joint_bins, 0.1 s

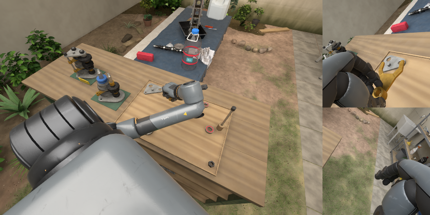R joints 5 135 -28 134 70 -17 62, 487 -380 331, 0 0 -100, 100 0 0, 96, tips 17 -13 122, 29 106 123, 6 107 125, -18 107 121. L joints 5 25 -25 110 -21 -112 97, 479 331 167, 6 14 -99, -18 -97 -15, 14, tips 16 -33 122, 25 -65 124, 6 -61 123, -13 -41 58. Torso joints 815. Base. Head 43 54. Camera 104 50 720, 43 40 -81, 68 -73 0

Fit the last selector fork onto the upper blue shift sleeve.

128 128 128 128 128 128 128 255 128 128 128 128 128 128 128 128 128 128 128 128 122 137 134 145 131 130 115 0 128 128 128 128 128 128 128 128 128 128 128 128 128 128 128 128 128 128
